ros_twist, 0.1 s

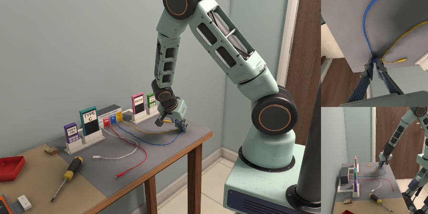R 402 -233 26, 0 -57 -82, 100 1 -1, 11. Camera -30 671 574, 47 -78 -41, -87 -49 -4

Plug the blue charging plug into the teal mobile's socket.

twist: {linear: {x: 0.004, y: 0.009, z: 0.060}, angular: {x: -0.03, y: -0.08, z: -0.08}}
gripper: {position: 0.000}
